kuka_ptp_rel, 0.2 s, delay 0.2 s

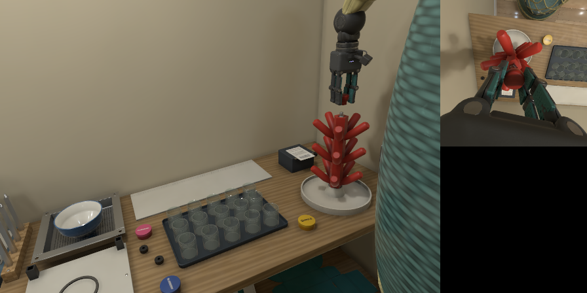R joints 161 20 -24 129 -21 -27 21, 499 -469 387, 0 1 -100, 52 85 1, 32. Torso joints 818. Camera 72 430 673, 70 -58 -42, -67 -74 -9

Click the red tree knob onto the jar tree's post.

PTP_REL {A1 -0.14, A2 0.11, A3 0.03, A4 -0.18, A5 0.01, A6 -0.08, A7 -0.05}
GRIP(22.7)
